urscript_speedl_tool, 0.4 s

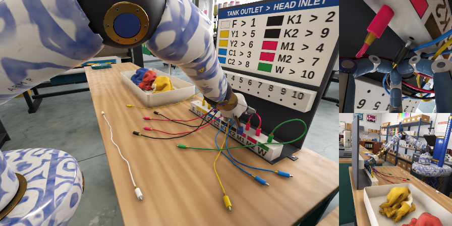R 260 279 574, 55 54 64, -79 9 61, 2, tips 0 -13 133, 10 5 132, -1 1 132. Base. Camera 1190, -1 44 90, 100 3 0

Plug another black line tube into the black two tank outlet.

speedl(in_tool([0.015, 0.000, -0.001, 0.00, 0.10, 0.00]), a=5)
rq_move(255)
set_thumb([0.000, 0.000, 0.000])
set_index([0.000, 0.000, 0.000])
set_middle([0.000, 0.000, 0.000])
set_base([0.000, 0.000, 0.000])
